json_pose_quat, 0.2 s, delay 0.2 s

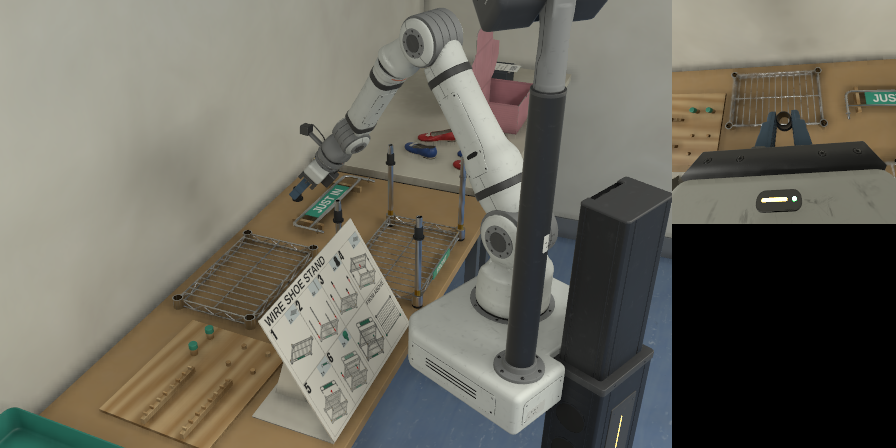R 676 61 272, 58 30 -76, 45 -89 -1, 20. Base. Camera -720 1080 1196, 67 -54 -51, -65 -76 -3
{"arm": {"position": [0.676, 0.061, 0.272], "rotation": [0.085, -0.912, -0.217, -0.336], "gripper": 0.020}, "base": [0.000, 0.000, 0.000]}

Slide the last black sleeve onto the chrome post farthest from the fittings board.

{"arm": {"position": [0.655, -0.034, 0.303], "rotation": [0.054, -0.925, -0.143, -0.349], "gripper": 0.015}}
